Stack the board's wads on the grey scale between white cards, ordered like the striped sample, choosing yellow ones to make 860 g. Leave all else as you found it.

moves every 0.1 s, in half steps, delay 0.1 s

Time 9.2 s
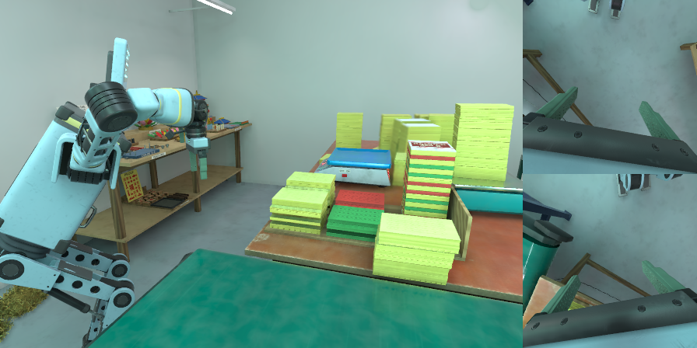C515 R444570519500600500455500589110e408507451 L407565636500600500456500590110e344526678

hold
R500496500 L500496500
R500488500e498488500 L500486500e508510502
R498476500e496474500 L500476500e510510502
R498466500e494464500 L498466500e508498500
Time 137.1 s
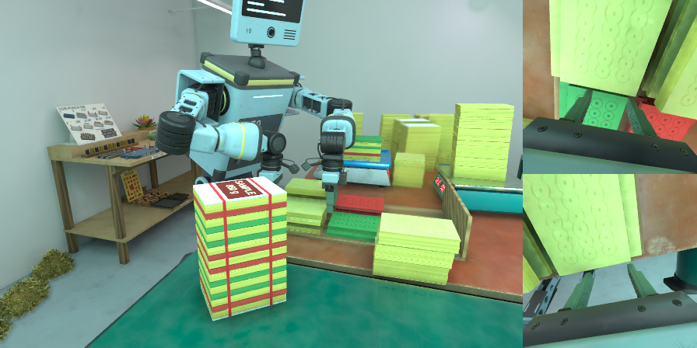C515 R505596505498600501465500406061e441526467 L555595498502600500535500594061e574525571

R522498492 L480500510
R522494490 L476496508
R520478490 L474480505
R518456496e508476494 L478460506
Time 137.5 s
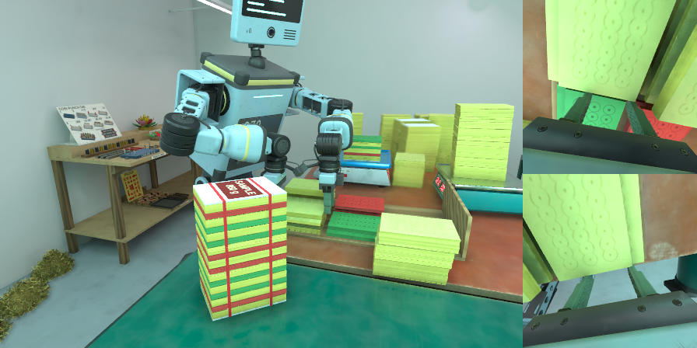C515 R508597504496600502466500406061e444527467 L554596500504600499534500594061e575525572

R528438515496508496500e526472495 L492444512502510506500
R541432535498516496500e550476499 L510436522502516506500
R557436551498518496500e574482504 L529438535502520504500
R565446563498518496500e592488510 L539448545502520504500
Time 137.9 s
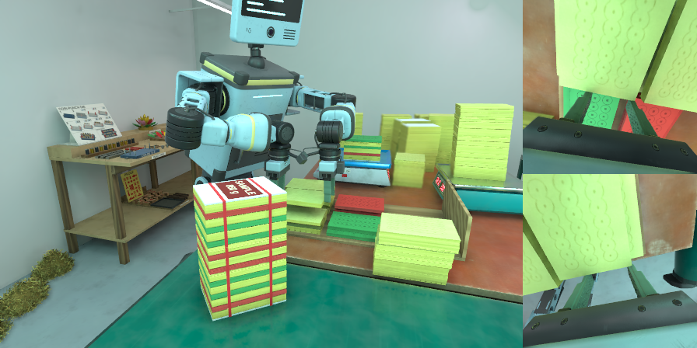C515 R512585507496600502461500408061e449522466 L555585502504600499538500592061e580519574

R569448569498518496500e600488516 L545452551502518504500
R569450569498516496500e602484524 L549452555502516504500
R569454567498514498500e599482532 L549454555502514504500
R571454569500514498500e597480538 L551454555502514502500
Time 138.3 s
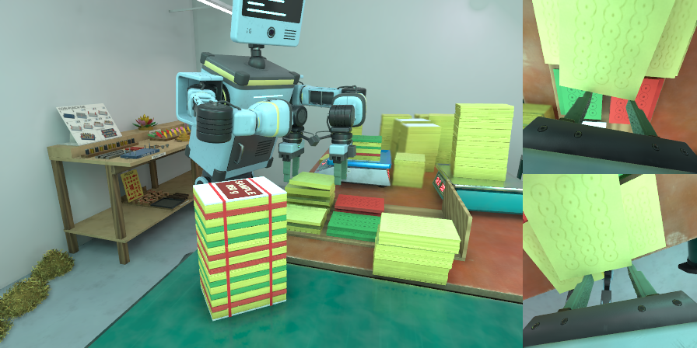C515 R525575522497600501450500413061e470520470 L567574512503600499549500587061e592512584

R569456569500512498500 L551458557502514502500
R569458569500512498500 L551460557502514502500
R571454571498512496500 L555458559500512502500
R569456569498512496500 L553458559500512502500
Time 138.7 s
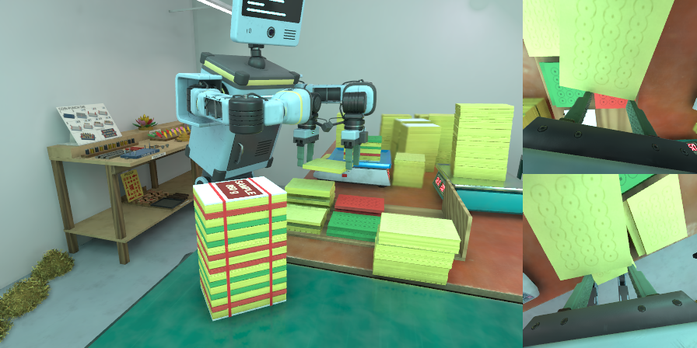C515 R539565537497600502442500418061e491516479 L579565524503600499558499582061e602507598

R569456569500510498500 L555458559502512502500
R569458567500510498500 L555460559502510502500
R569460567500510498500 L555458559502510502500
R569460569500510498500 L555458559502510502500
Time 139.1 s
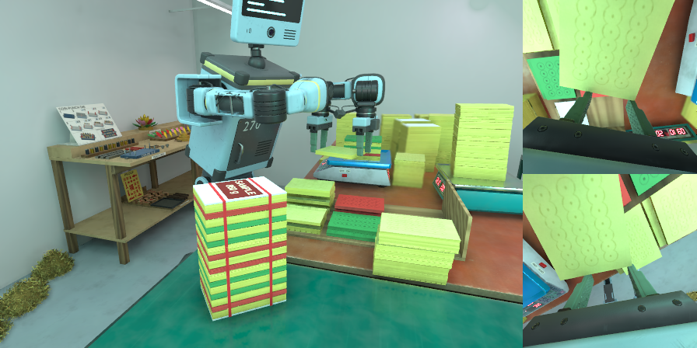C515 R554556553497600501436499423061e507510493 L592556536502600498564500577061e609503612

R567460565500508498500 L555460559500510500500
R561464559500506496500 L549464555500508500500
R537478535 L527478535
R514490508500502498500
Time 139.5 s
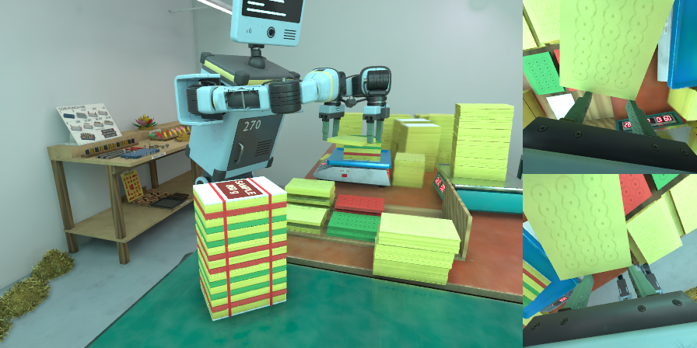C515 R567548567498600502432500427061e519505509 L605548548502600498569500573061e613501625

hold
R504498494
hold
hold
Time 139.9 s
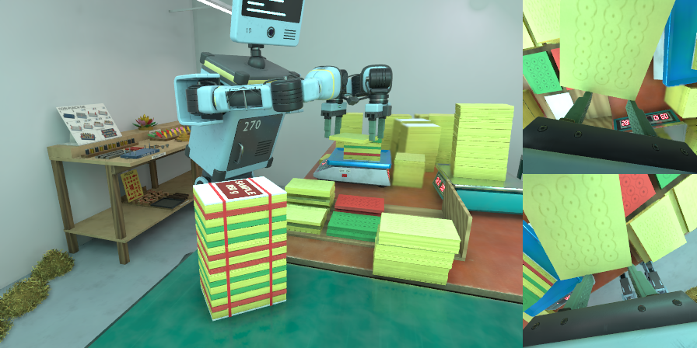C515 R569547569498600502431500427061e519504511 L606547549502600498569500572061e613500627

hold
B499502505
B497508516
B493515532
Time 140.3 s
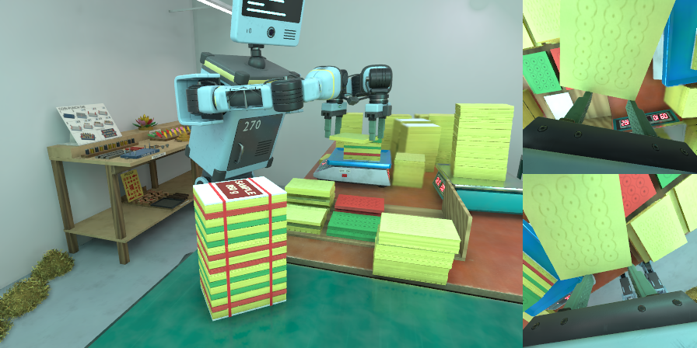C515 R569547569498600502431500427061e520504512 L606547550502600498569500573061e613500628

B490521546
B487526558
B485529565
R502498498498500498500 B484531568
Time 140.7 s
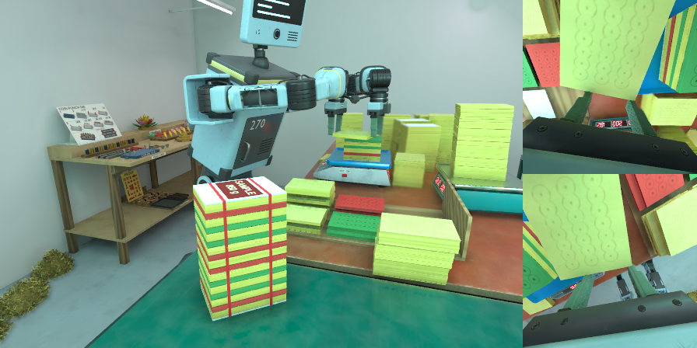C515 R575547591498600502442500419061e534504527 L615547577503600499558500581061e611500654

B484531568
B486529563
B488525555
B490519543
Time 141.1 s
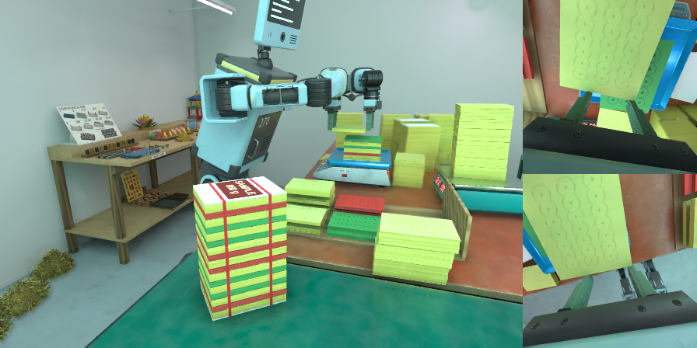C515 R579547626497600501459500409061e552504555 L621547620503600499541500591061e601500695

B493513529
B497505513
hold
L498500494
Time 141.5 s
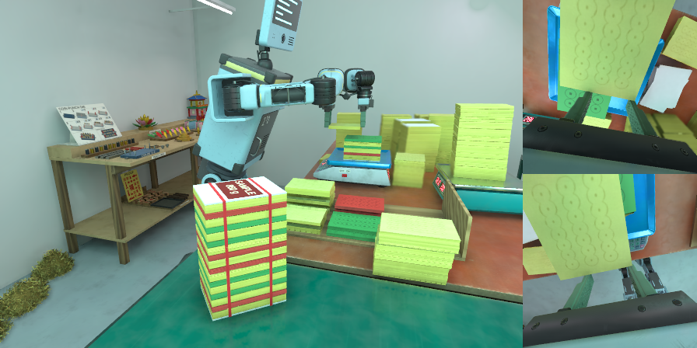C515 R578547642497600500468500405061e558504569 L620547641503600499532500595061e594500713

hold
hold
hold
hold
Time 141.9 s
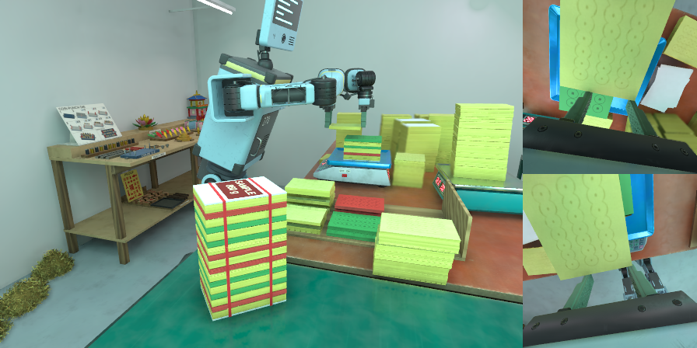C515 R578547641497600501468500405061e558504568 L620547639503600499532500595061e594500712

hold
hold
hold
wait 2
R532502477 L522502478
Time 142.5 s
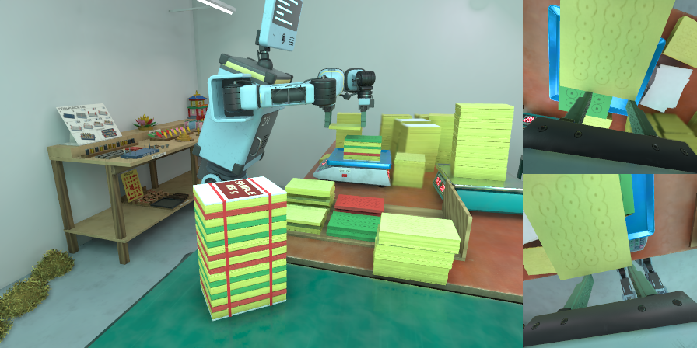C515 R578547641497600501468500405061e558504568 L620547639503600499532500595061e594500712

R559504457500502498500 L549504457500502502500
R571510445 L561512445
R571518447500502498500 L561520447500502502500
R557526459 L545528461
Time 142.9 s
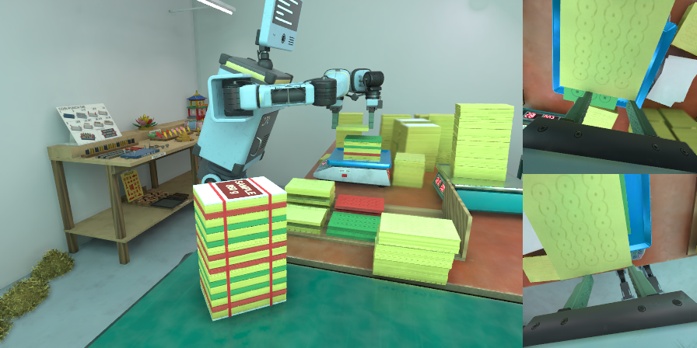C515 R588548634497600501468500405061e558505564 L630548632502600499532500595061e596501702

R539532473 L529534475500502500500
R522532484 L512532486
R510526494498502498500 L502526494
R496514500 L504514496
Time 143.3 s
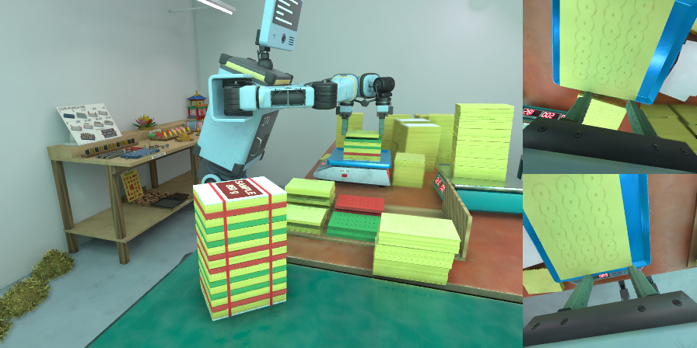C515 R595554628497600501467500405062e558508562 L638554626502600499533500594061e597504693

R486504504 L514504494
R478500508 L522500492
R478496506 L520496492
R486470496500494500500 L512470498500494500500
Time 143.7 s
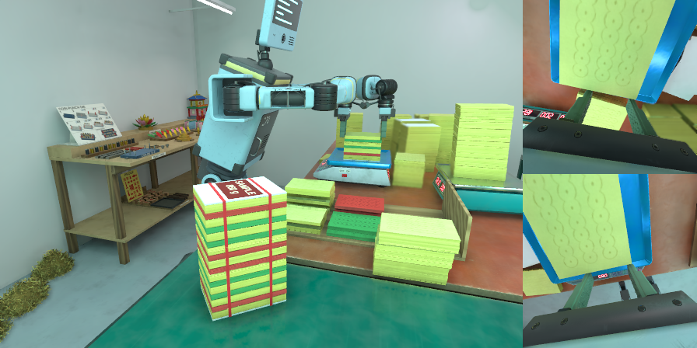C515 R594557629498600501467500406061e558509562 L640557625502600499533500594061e597505690

R496442482500486500500 L504440504500486500500
R497428462500476500500 L494428502500478500500
R493434440500470500503e489460450 L486436496500470500503
R494450424500466500500e483464434 L482450486500466500500
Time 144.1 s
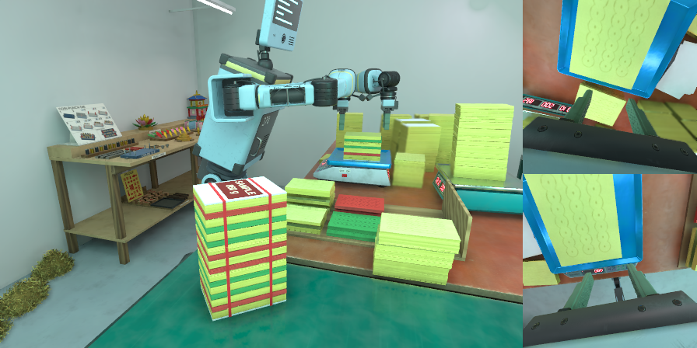C515 R591546625498600500477500403061e557503558 L642546625502600499524500597061e597500688

R496468416500464502500e477460430 L478466480500464500500
R496486412500464502500e474476425 L475486473502464500500
R496494410500464500505 L473492469500464500500
R496506408500466502500 L467506463500464502500
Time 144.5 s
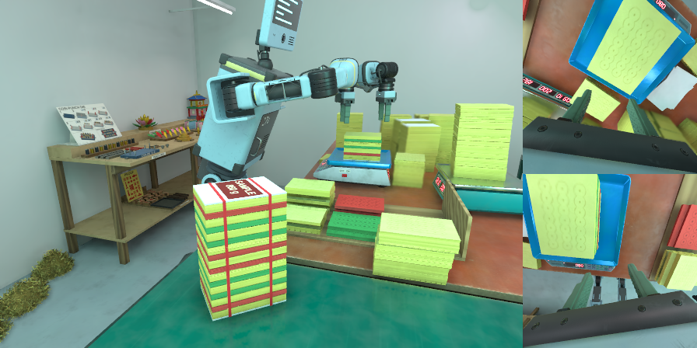C515 R590538607498600500503500400064e552496542 L637538621502600500497500600064e596496686

R498512406500466502500 L465514461500464502503
R500518408500464500500 L463520457500466500500
R500524408498464500500 L461524455500466500500
R502530408498464500500 L459530453500464500500
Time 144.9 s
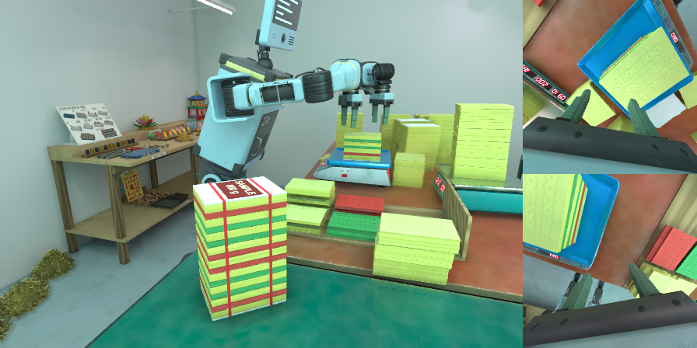C515 R589541587498600500530501405066e545499526 L629541612502600501470500596067e596497681

R504536410500464500504 L459536451500464500500
R504540410500464502500 L457540449500464500500
R504544412500464502500 L455542447500464500504e495514460
R506546416500464500500 L453546445500466500500e491514462
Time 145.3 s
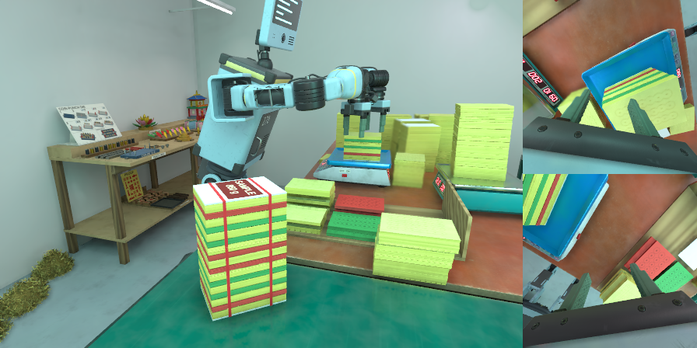C515 R589549567498600499555500416070e536505514 L620548601502600502445500584067e595500674

R508550418500464500500 L451552445500464500505
R510550422500466500500 L453552445498464500500
R510558426500464500503 L453558445498464500500
R511562430500464498500 L453562445500464500500
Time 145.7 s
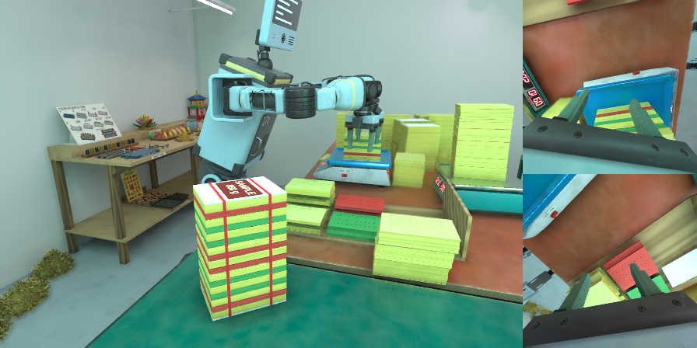C515 R591559549498600499575501434070e529510507 L610559589501600502425500566072e593504664

R511564436498464500500 L455564445500466500503
R511568444498464500500 L457566449500466500500
R515570452500464500503 L457570453500464500500
R517572464500466500500 L461574463498466500500
